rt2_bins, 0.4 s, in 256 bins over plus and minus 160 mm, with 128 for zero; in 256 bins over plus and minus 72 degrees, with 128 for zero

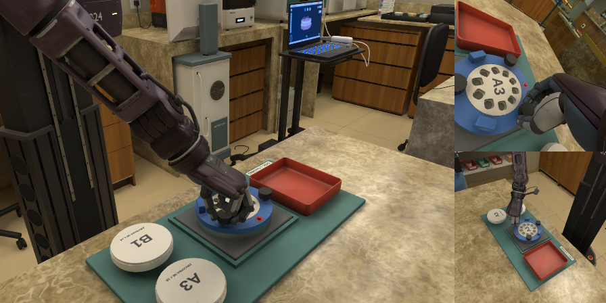R 511 -235 67, -1 -1 -100, 94 35 -1, 20, tips 15 22 104, 20 54 105, 5 55 105, -8 36 47, -18 35 43. Base. Camera 699 -678 427, -34 82 -45, 92 39 0

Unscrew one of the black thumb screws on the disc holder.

0 128 128 128 128 128 128 150 127 122 128 128 133 128 128 133 128 128 127 132 128 127 130 128 128 128
